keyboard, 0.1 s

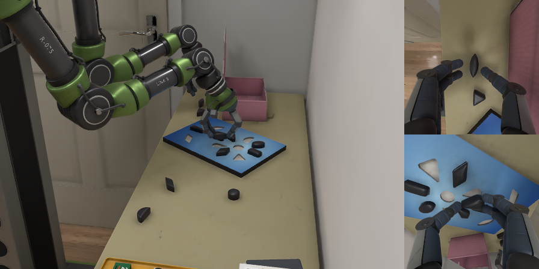R 55 625 1229, 0 99 17, -97 -3 22, 36, tips 0 -27 145, 12 27 146, -12 26 147. L -6 633 1569, -5 95 32, 97 12 -22, 32, tips 0 26 146, 12 -24 146, -12 -24 146. Base. Camera 1487, 0 46 89, 100 0 0

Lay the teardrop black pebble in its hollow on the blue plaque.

R> f1 x15 L> f1
